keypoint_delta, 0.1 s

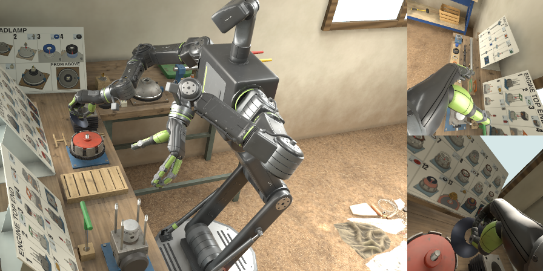R -355 1027 1514, -47 88 -2, -88 -47 -8, 0, tips 17 37 107, 20 48 106, 7 45 65, -10 42 58, -22 41 53. L -44 756 934, -74 61 -29, -55 -29 78, 96, tips 15 12 123, 21 -106 124, 4 -106 125, -13 -107 122, -28 -104 102. Base. Camera 1186, 8 57 82, 99 -14 0

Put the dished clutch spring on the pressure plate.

R514500493501500487502500483t501505497i501497498m500500500r500500500l501500500 L500500500 B500500500
